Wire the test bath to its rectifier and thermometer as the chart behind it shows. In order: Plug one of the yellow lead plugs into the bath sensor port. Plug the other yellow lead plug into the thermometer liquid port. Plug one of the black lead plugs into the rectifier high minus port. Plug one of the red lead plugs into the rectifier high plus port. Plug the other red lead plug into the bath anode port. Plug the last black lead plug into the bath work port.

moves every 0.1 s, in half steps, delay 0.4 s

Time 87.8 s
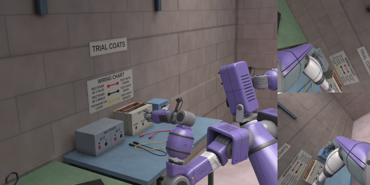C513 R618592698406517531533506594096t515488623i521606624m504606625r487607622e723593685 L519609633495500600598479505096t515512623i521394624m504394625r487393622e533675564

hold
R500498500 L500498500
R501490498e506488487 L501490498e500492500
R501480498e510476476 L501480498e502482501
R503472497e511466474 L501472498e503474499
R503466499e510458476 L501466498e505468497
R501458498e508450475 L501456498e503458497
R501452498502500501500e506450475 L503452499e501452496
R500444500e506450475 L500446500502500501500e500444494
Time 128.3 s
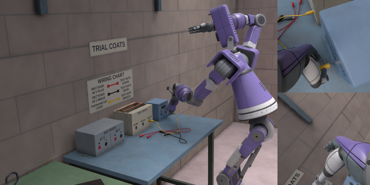C513 R595522831402517492493506600096t515488623i521606624m504606625r487607622e712515836 L553682846500583556545450574002t518466606i519443607m506454562r490457555e588633767

L499500502t502489495i502510494
Lt503487494i503512493
Lt503484492i503514491
L497500501501498503500t503482491i503516490
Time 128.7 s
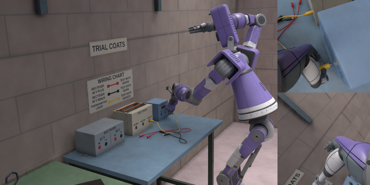C513 R595522831402517492493506600096t515488623i521606624m504606625r487607622e712514836 L552682847499583556545450574002t517465606i518443607m506454563r490457556e586632767

L495500503504496506500t504481489i504517488e493500496
L492500506506494508500
L489500507507492511500e493498496
L491500508505492510500e492496499
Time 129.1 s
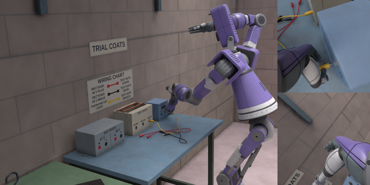C513 R595522831402517492493506600096t515488623i521606624m504606625r487607622e712514836 L552682847499583556545450574002t517465606i518443607m506454563r490457556e586632767

L487496508e490490505
L487496508502496501500e492486510
L487496508500494500500e492482512
L489498507
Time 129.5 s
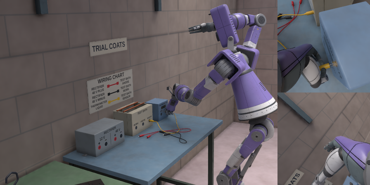C513 R595522831402517492493506600096t515488623i521606624m504606625r487607622e712514836 L551682848492580559545450574001t517465606i518443607m506454563r490457556e585632766

hold
hold
Lt504485492i503515491
Lt501494497i501506497
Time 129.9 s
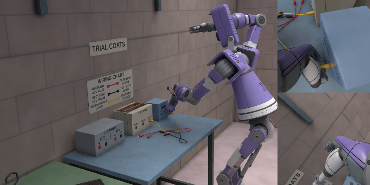C513 R595522831402516492493506600096t515488623i521606624m504606625r487607622e712514836 L550682849488580559543450575001t516465606i518442607m506454563r490457556e584630768

Lt500501500i500500501
L494498504i500499500e493492502
Lt501502501i500499500
Lt501503501i500499499
Lt500506500i499495499m500500501r500501501
Lt500507501i499492500m500501505r500502505
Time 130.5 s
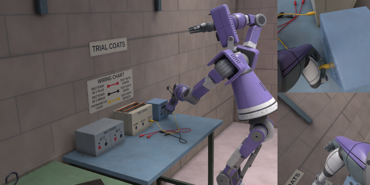C513 R595522831402517492493506600096t515488623i521606624m504606625r487607622e712514836 L549682849488580559543450576002t516465605i518442608m506454563r490457556e583629768

Lt500504500i499494500m500502507r500503506
Lt501501500i500498500m500502508r500502506
Lm500500505r500501505
Lm500500504
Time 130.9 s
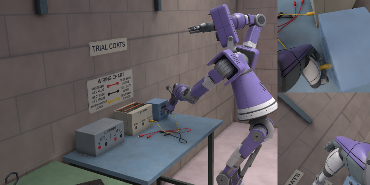C513 R595522831402517492493506600096t515488623i521606624m504606625r487607622e712514836 L549682849488580559543450576007t516469606i518439607m506454563r490457556e583628768

L503502499r500500502e492496497
L505500497m500500503r500500501e489496494
L506498496e490498492
L511488491m499500502e491502489
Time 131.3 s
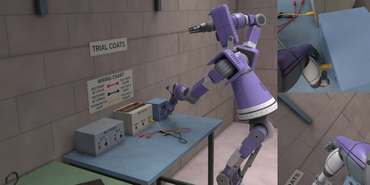C513 R595522831402517492493506600096t515488623i521606624m504606625r487607622e712514836 L549682849488580559543450576013t517473606i517433607m507457571r490460564e583628768

L518478485m499500500
L518470470500498506500m500500499
L515464456502496513500
L505464434503496524500
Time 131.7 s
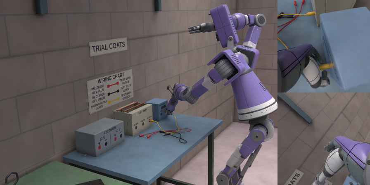C513 R595522831402517492493506600096t515488623i521606624m504606625r487607622e712515836 L550682849488580559543450576013t517473606i518433607m507457575r490460566e581628767

L495468414504494533500
L485474398504494537500
L482478391503496537500e506542399
L479486386496500532500e531552394
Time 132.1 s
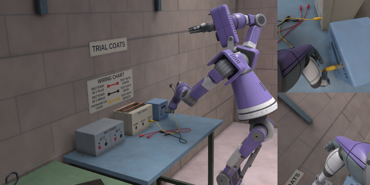C513 R595522831402517492493506600096t515488623i521606624m504606625r487607622e712514836 L553675843483579559544452576013t517473606i518433607m506457574r490460566e579631760

L477492385492504525500e544548392
L476496382487506519500e547536389
L478502383484508516500e551526391
L476510387482510511500e542510394
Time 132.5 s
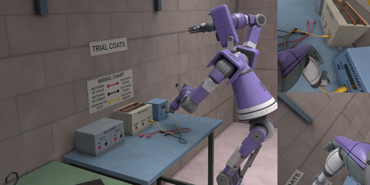C513 R595522831402517492493506600096t515488623i521606624m504606625r487607622e712515836 L550669822462570560552462576013t517473606i518433607m506457574r490460566e577638741

L478520389479512508500e516488394
L479530392474512502500e498468398
L479540398473510499500e492460411
L482542410473510497500e491460425
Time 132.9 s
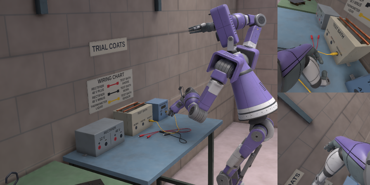C513 R595522831402517492493506600096t515488623i521606624m504606625r487607622e712514836 L546668797455569557561477576013t517473606i518433607m506457574r490460566e587646717

L484540421476508496500e493464439
L489528444482506496500
L494520462489504496500
L497510484494502498500
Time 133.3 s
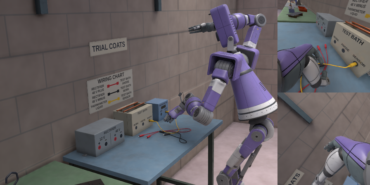C513 R595522831402516492493506600096t515488623i521606624m504606625r487607622e712514836 L542674773458577548568492573013t517473606i518433607m506457574r490460566e588641696

L499502496
hold
L500500500
hold
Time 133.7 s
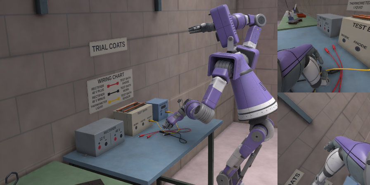C513 R595522831402517492493506600096t515488623i521606624m504606625r487607622e712515836 L540681760463584539571499570013t517473606i518433607m506457574r490460566e587635686

L490502499496498499500
L477502499490498499500
L456506500480496497500
L441510499473494497500
L435510498472494497500
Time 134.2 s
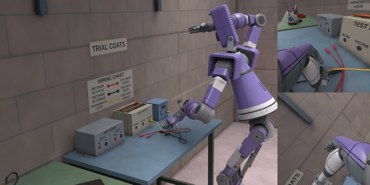C513 R595522831402517492493506600096t515488623i521606624m504606625r487607622e712515836 L539681759463585538572500570013t517473606i518433607m506457574r490460566e587634685

L442514498473496497500e470500545
L455520502484498499500
L469524504492498499500
L485522506
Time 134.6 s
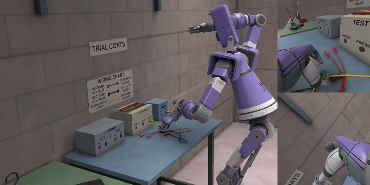C513 R595522831402517492493506600096t515488623i521606624m504606625r487607622e712515836 L531683758463589525569508571013t517473606i518433607m506457574r490460566e584636692

L497514508
L510508514
L520502521
L526500523
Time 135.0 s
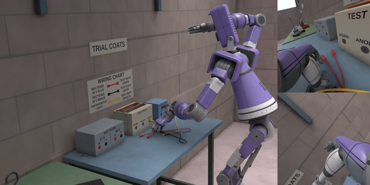C513 R595522831402517492493506600096t515488623i521606624m504606625r487607622e712514836 L521687758465593512568517571013t517473606i518433607m506457574r490460566e579637700

L529502527
L529502527
L526500523
L521500520
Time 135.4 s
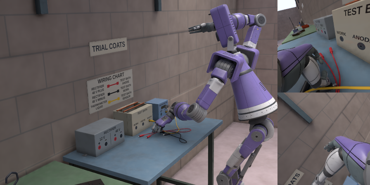C513 R595522831402517492493506600096t515488623i521606624m504606625r487607622e712514836 L522689761464593512568517571012t517472606i518433607m506457574r490460566e580638703

L515500513e498502512
L508502507
Lt500501501
hold
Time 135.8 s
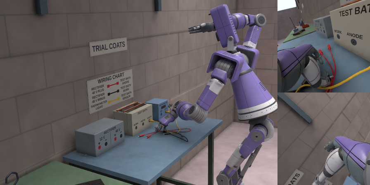C513 R595522831402517492493506600096t515488623i521606624m504606625r487607622e712514836 L528689766464593512568517571012t517472606i518433607m506457574r490460566e582641706

Lt500502501
Lt499502501
hold
hold
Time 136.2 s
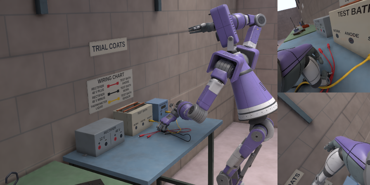C513 R595522831402517492493506600096t515488623i521606624m504606625r487607622e712514836 L530689768464593512568517571012t518472606i518433607m506457574r490460566e582641708

hold
L498500499495498496500
L500498500490494492500
L503496503489492490500
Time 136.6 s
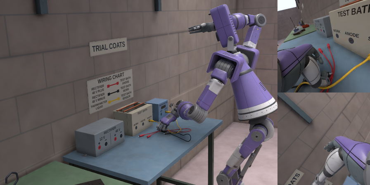C513 R595522831402517492493506600096t515488623i521606624m504606625r487607622e712514836 L530689768464593512568517571013t518473606i518433607m506457574r490460566e582641708

L507496504489494488500
L512498502489496488500t500499500
L514502503491498489500
L512506502495498490500
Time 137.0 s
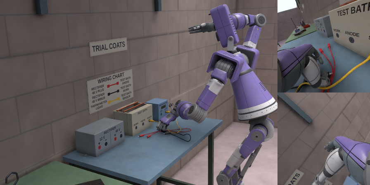C513 R595522831402517492493506600096t515488623i521606624m504606625r487607622e712514836 L530689768467594508567517572013t517473607i518433607m506457574r490460566e581642710

L508508503499498489500t500500499
L504508501504498489500
L500508500505500491500
hold
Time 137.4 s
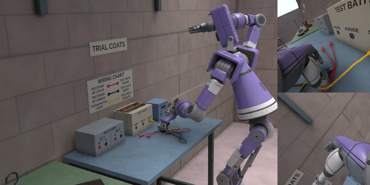C513 R595522831402517492493506600096t515488623i521606624m504606625r487607622e712514836 L533688768475597500566517573013t517473607i518433607m506457574r490460566e581642714

hold
hold
L502504501503500497500
L503508499506500494500
